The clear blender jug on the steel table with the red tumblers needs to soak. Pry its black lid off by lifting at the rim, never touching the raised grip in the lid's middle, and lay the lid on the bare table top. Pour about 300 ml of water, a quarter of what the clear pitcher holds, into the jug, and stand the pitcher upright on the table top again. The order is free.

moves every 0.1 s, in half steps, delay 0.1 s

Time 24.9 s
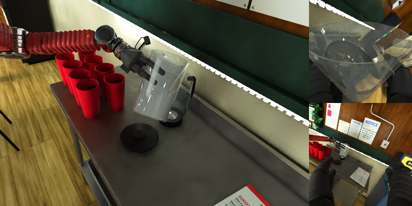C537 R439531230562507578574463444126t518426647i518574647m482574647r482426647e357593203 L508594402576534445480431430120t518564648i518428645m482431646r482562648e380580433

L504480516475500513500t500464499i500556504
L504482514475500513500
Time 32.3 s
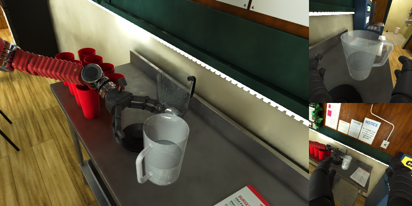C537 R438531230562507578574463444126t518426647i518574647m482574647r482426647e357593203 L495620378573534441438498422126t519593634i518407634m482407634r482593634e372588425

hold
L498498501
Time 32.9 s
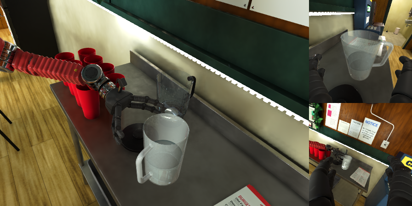C537 R438531230562507578574463444126t518426647i518574647m482574647r482426647e357593203 L495620378573533441438498422126t519594634i518407634m482407634r482594634e371588424

hold
hold
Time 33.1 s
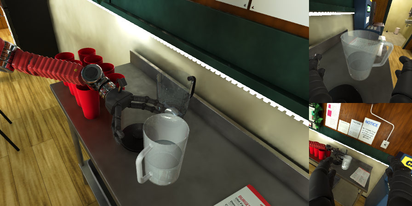C537 R438531230562507578574463444126t518426647i518574647m482574647r482426647e357593203 L495620378573533441438498422126t519594634i518407634m482407634r482594634e371588424

hold
hold
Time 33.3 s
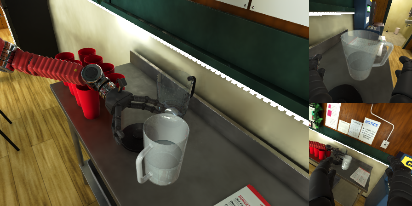C537 R438531230562507578574463444126t518426647i518574647m482574647r482426647e357593203 L495620378573533441438498422126t519594634i518407634m482407634r482594634e371588424

hold
hold
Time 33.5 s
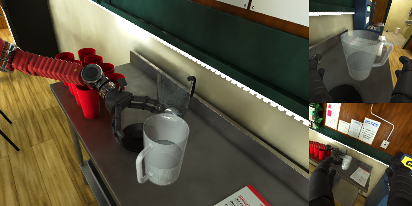C537 R438531230562507578574463444126t518426647i518574647m482574647r482426647e357593203 L495620378573533441438498422126t519594634i518407634m482407634r482594634e371588424

hold
hold
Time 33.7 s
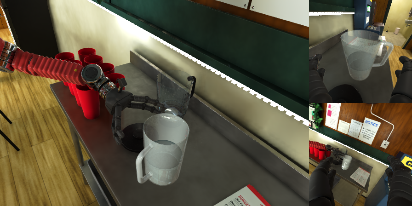C537 R438531230562507578574463444126t518426647i518574647m482574647r482426647e357593203 L495620378573533441438498422126t519594634i518407634m482407634r482594634e371588424

done
